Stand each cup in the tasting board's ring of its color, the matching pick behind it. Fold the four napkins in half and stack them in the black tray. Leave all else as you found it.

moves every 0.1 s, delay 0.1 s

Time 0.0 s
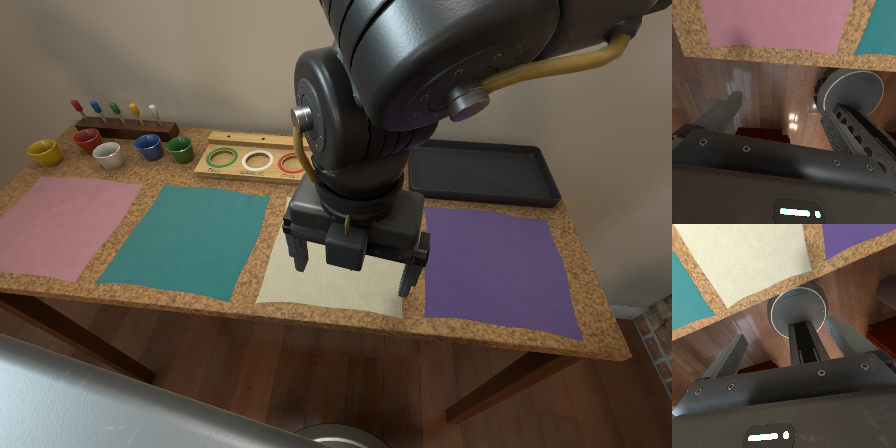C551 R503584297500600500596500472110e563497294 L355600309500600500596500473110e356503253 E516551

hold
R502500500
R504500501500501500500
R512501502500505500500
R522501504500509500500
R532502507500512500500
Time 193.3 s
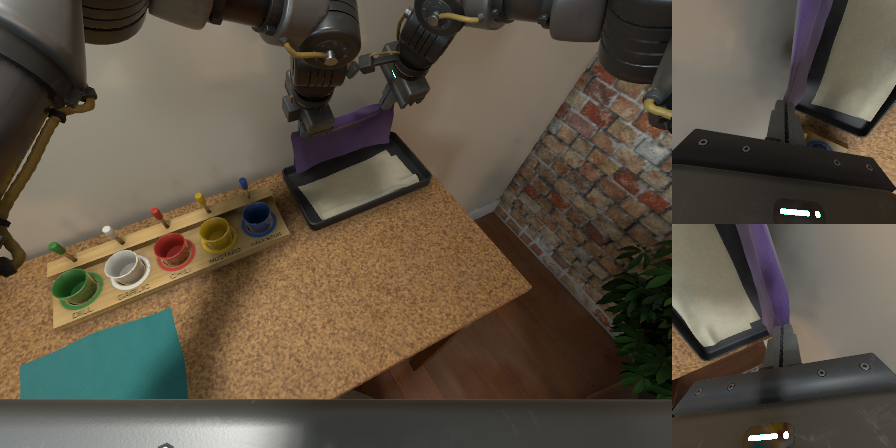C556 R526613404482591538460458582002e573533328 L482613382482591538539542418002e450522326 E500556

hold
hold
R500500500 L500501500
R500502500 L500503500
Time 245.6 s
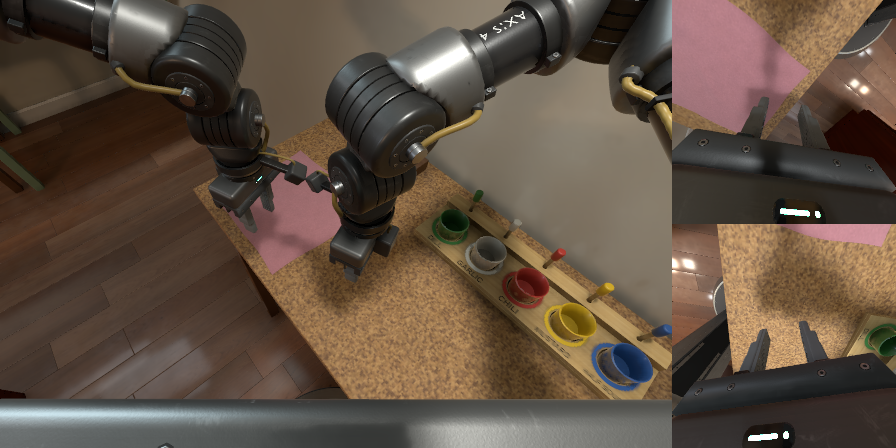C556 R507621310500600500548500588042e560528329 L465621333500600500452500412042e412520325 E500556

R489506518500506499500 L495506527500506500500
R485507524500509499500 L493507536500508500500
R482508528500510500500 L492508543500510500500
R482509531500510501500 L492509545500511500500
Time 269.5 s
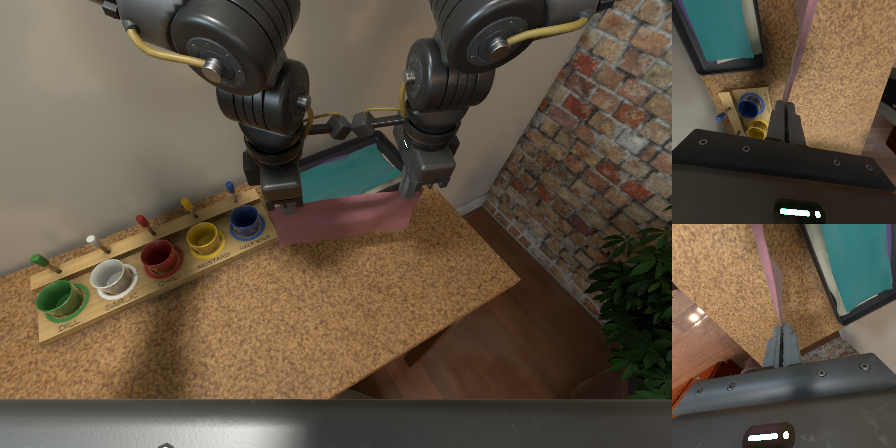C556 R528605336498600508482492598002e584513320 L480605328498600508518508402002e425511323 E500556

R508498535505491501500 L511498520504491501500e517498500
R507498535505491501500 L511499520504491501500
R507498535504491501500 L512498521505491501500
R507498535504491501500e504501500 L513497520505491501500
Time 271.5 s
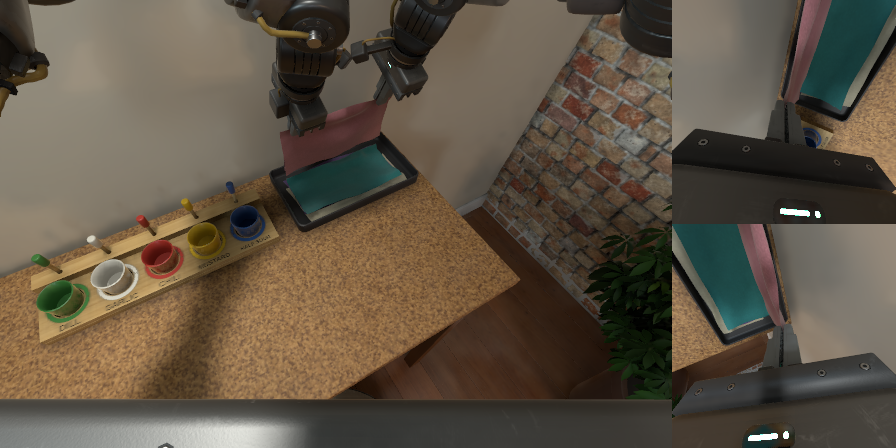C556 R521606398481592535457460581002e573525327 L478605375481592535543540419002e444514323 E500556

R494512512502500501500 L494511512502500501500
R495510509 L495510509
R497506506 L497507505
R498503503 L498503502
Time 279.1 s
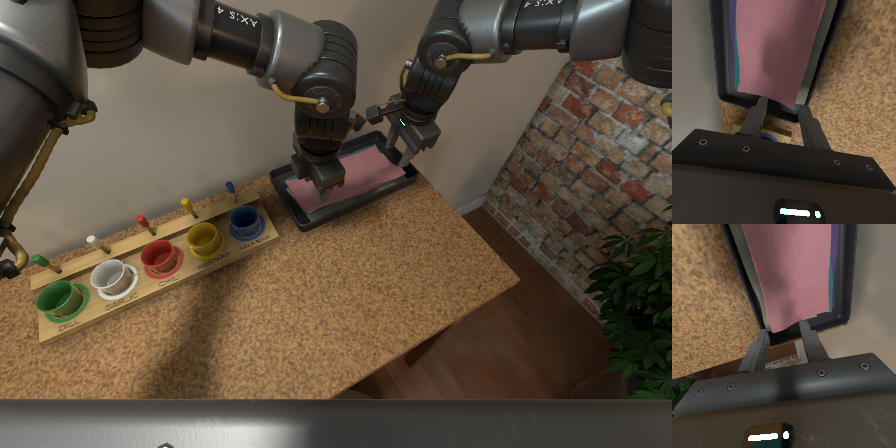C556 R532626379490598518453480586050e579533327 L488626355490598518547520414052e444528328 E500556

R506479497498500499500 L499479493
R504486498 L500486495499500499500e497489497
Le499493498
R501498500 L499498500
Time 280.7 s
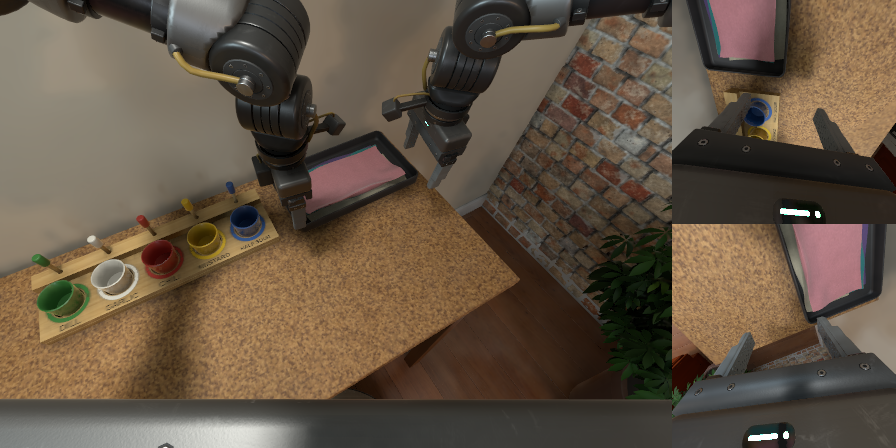C556 R539614356497599510468489594095e590521322 L478614335497599510532511406094e428516325 E500556

R509493455495509499507e516491491 L482493471496509500507
R509493453495509499500 L482493470496509499500
R508493453495509499506 L483492471496509499507
R508494454495509499500 L484493473495509499500
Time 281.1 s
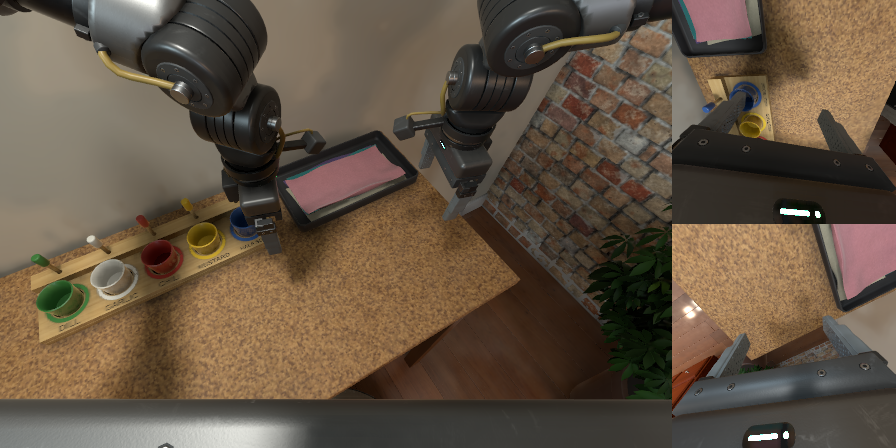C556 R542610338499600505480495598108e596518318 L471611324499600505520505402108e418513323 E500556

R507494458496508499500 L485494476496508500500e486492493
R505496470497506500500 L490496484497506500500
R503498482 L494498491
R501499492498502500500
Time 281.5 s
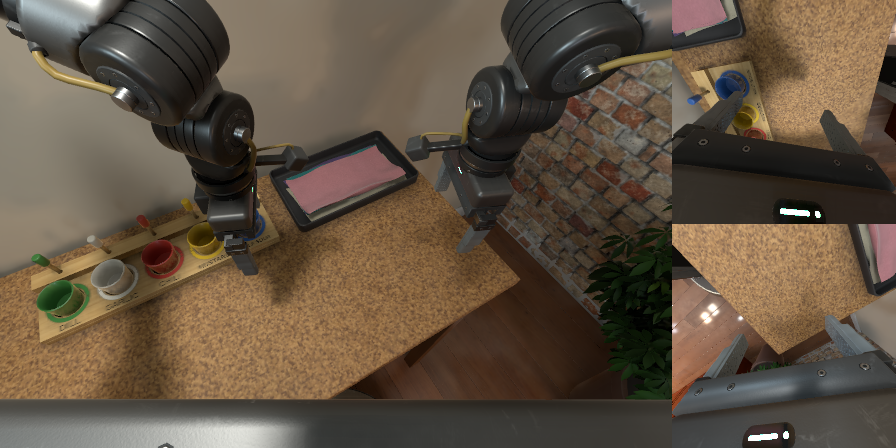C556 R545608324500600501490499599108e601516316 L466608315500600501510501400109e412510320 E500556

L499500500499500500500
L500500500
hold
hold
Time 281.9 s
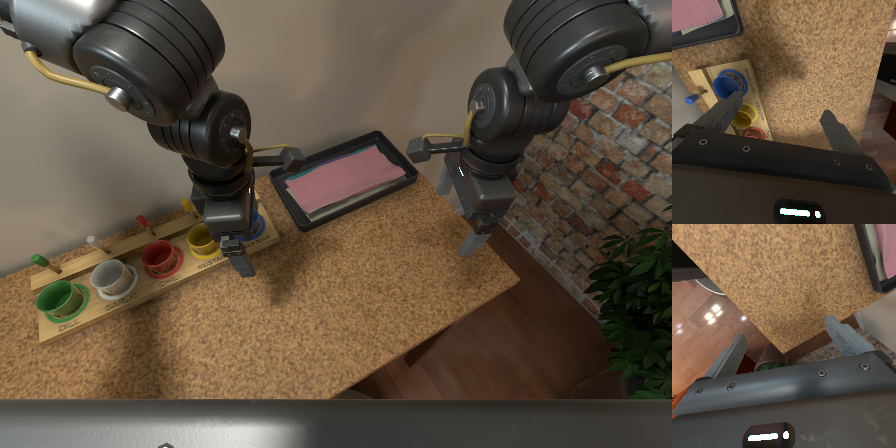C556 R545608322500600500491500600108e601516315 L465608315500600500510500400109e411510320 E500556

hold
hold
hold
hold
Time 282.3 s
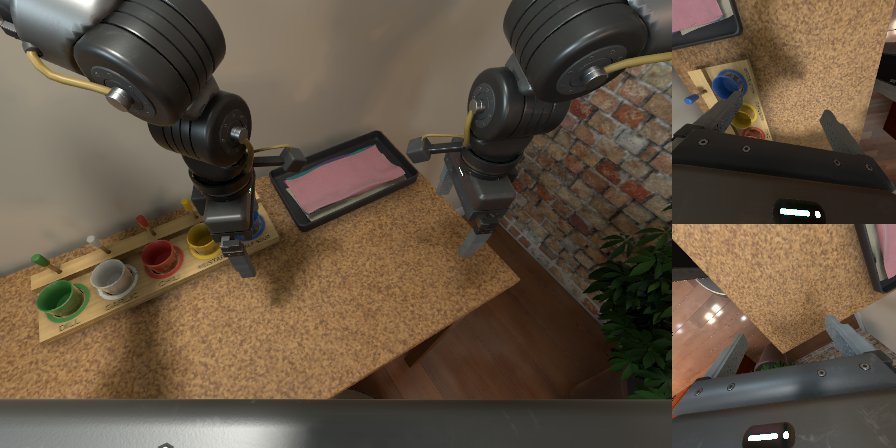C556 R545608322500600500491500600108e601516315 L465608315500600500510500400109e411510320 E500556

R500500500
hold
hold
hold
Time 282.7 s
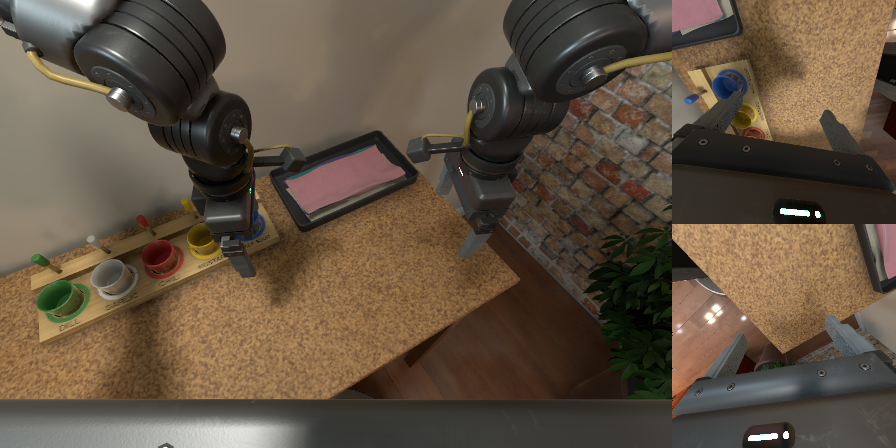C556 R545608322500600500491500600108e601516315 L465608315500600500510500400109e411510320 E500556

done
